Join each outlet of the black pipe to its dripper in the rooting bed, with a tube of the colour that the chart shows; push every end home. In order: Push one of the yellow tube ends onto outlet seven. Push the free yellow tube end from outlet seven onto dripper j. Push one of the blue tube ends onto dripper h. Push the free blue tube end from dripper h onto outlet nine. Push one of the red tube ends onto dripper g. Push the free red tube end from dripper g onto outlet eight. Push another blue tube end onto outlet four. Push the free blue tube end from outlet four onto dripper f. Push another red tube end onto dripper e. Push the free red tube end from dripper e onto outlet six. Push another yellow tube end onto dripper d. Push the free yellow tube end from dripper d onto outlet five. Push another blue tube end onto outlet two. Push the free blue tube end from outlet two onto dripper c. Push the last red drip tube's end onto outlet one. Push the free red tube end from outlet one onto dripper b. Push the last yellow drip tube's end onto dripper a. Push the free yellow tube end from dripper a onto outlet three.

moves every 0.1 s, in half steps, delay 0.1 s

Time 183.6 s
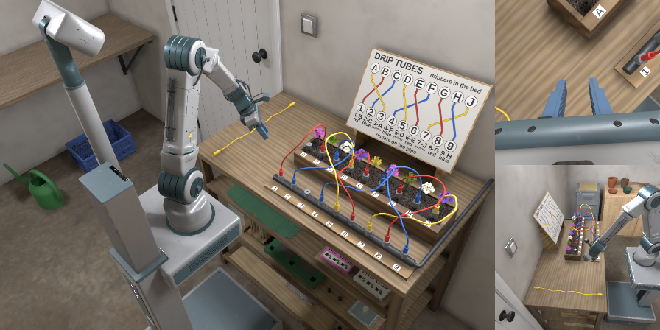C543 R490753564538592502507499400030e445634508

R375540535487454555500
R378542534484454553500
R379542535480456550500
R383544538477456548500
R391546539475458544500
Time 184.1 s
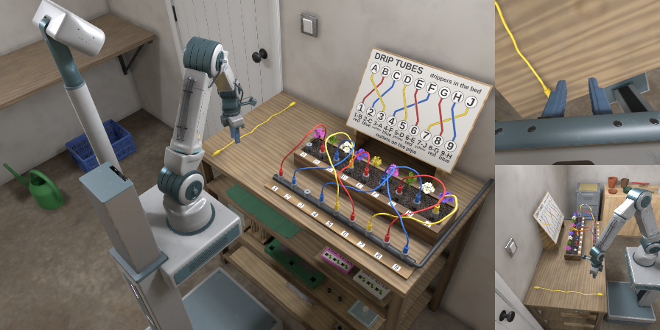C543 R459763572495600496545499411030e457641515

R419548539477466535500
R445546537482476524500
R469536529490486513500
R483524520497494508500
R491512508
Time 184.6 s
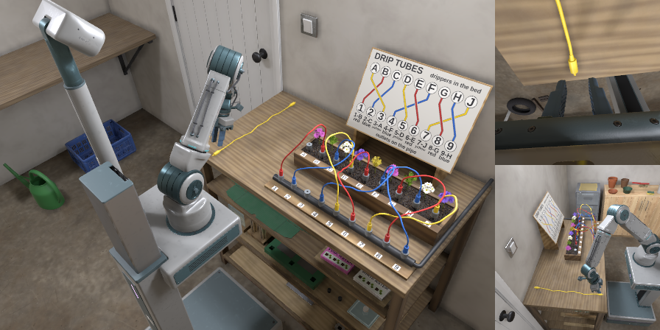C543 R441774581473593475567499426030e468659533

hold
hold
hold
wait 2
R502498501
hold
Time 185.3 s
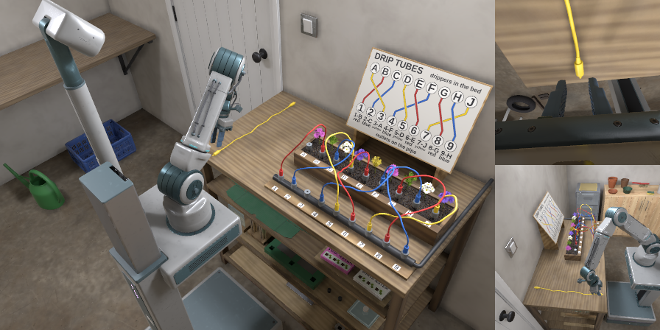C543 R440776583472593475568500426030e468660535

hold
hold
R501512496500498500500
R502526494500496500500
R502540494
R501542496500498500500e499520519
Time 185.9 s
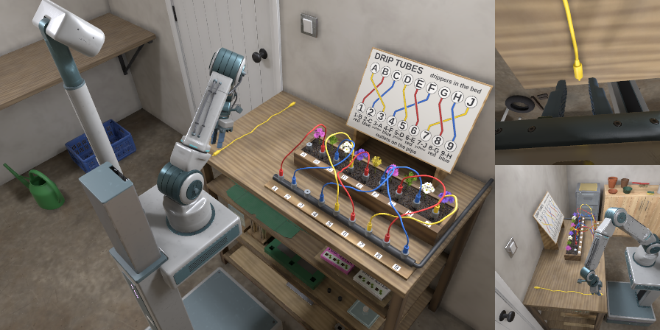C543 R440778582472593474569500427030e469662536

R501536496e497516518
R500526497501498498500e498512513
R500514500
hold
R500500500
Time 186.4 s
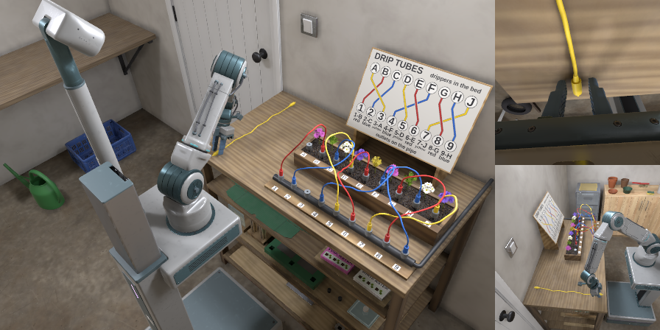C543 R440786581473593474570500428030e469666540

R500500500500500500470
hold
hold
hold
hold
